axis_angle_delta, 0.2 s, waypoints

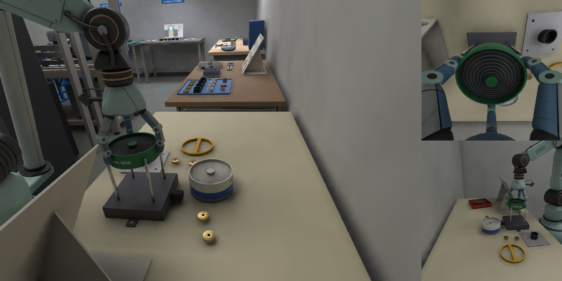R 293 55 165, -1 0 -100, 59 80 -1, 113, tips 0 -66 148, 56 32 148, -55 31 147. Base. Camera 500 -430 431, -4 88 -47, 100 2 -5

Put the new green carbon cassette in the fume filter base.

position: 0.0 0.0 -2.6; gripper: 9.8; thumb: 0.0 1.9 0.1; index: -3.0 -1.5 -0.1; middle: 3.0 -1.5 -0.2
base: 0.0 0.0 0.0
